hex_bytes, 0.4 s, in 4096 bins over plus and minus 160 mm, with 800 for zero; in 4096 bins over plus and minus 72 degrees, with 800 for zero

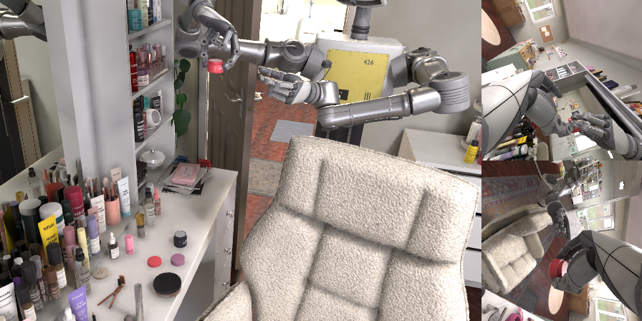R -48 281 1109, -13 81 -58, 97 -1 -23, 38, tips 14 22 134, 26 76 135, 7 77 135, -11 46 60. L 79 297 1096, -94 -34 6, 8 -6 99, 41, tips 12 -11 134, 16 -90 135, 7 -47 80, -11 -44 71. Camera 921, 3 45 89, 100 -6 0

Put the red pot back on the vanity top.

99248FA027F47FF7FAC838008008008008008008008008008008008007FF7FC8008008008009A4800800800800800800800800800800800800
